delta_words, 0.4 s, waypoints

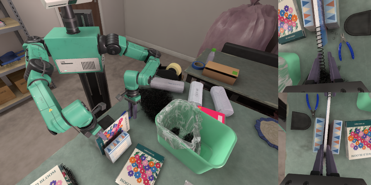R -156 583 325, 19 97 16, 76 -5 -64, 6. L -24 618 473, 2 97 -23, -75 17 64, 18. Camera 708, 1 68 73, 100 -1 0

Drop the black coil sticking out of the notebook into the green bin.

R right 1 down 4 near 1 tipaway 0 close 2 L right 4 up 30 near 10 tipaway 0 close 1
